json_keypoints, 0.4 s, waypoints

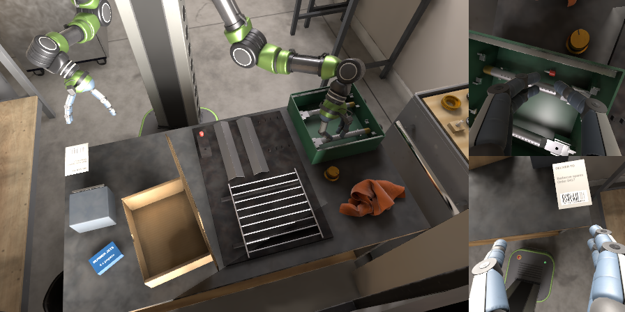R 373 -142 134, 48 13 -87, 26 -97 0, 126, tips 0 -75 146, 12 74 147, -12 74 147. L 387 709 99, 21 31 -93, 47 -87 -18, 22, tips 0 20 145, 12 -19 147, -12 -19 147. Base. Camera 1009 386 982, -50 -2 -86, -5 100 0
{"right": {"points": [314.6, -157.5, 237.8, 353.8, -71.6, 133.8, 391.3, -212.8, 133.9], "thumb": [0.0, -74.9, 145.6], "index": [11.5, 73.7, 146.7], "middle": [-11.5, 73.7, 146.7]}, "left": {"points": [362.0, 672.2, 210.4, 396.5, 691.1, 95.1, 377.0, 727.1, 102.7], "thumb": [0.0, 20.0, 145.4], "index": [11.5, -18.6, 146.7], "middle": [-11.5, -18.7, 146.7]}, "base": [0.0, 0.0, 0.000]}

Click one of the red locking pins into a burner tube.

{"right": {"points": [314.9, -157.3, 237.7, 354.0, -71.5, 133.6, 391.5, -212.7, 133.8]}, "left": {"points": [386.4, 694.7, 194.0, 409.5, 697.3, 74.4, 394.0, 736.1, 79.7], "thumb": [0.0, 20.3, 145.4], "index": [11.5, -19.0, 146.4], "middle": [-11.5, -18.9, 146.4]}, "base": [0.0, -0.1, 0.000]}
